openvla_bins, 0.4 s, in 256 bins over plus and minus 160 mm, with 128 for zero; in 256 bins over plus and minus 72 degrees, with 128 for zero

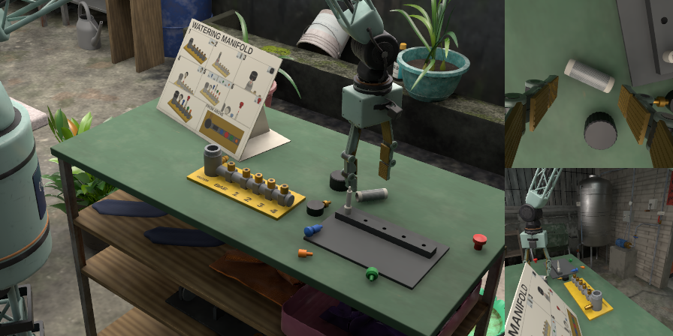R 289 19 1737, 4 86 50, -87 28 -41, 90. Base. Camera 976, 1 -86 -52

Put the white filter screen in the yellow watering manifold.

120 123 121 126 105 110 111 128 128 128
